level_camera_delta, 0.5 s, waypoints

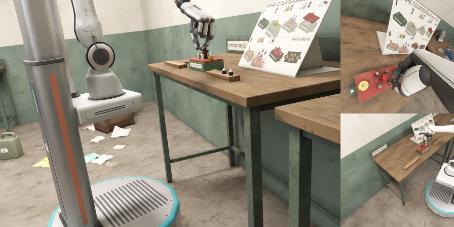R 136 84 1347, -8 100 5, 86 10 -51, 3, tips 20 49 176, 34 76 179, 9 71 177, -14 61 79, -31 59 72. Base. Camera 1058, -3 28 96, 99 11 0

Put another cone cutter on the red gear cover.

R502505499502500499497t501511497i498492497m500498499r500500500l501500500 B500500500
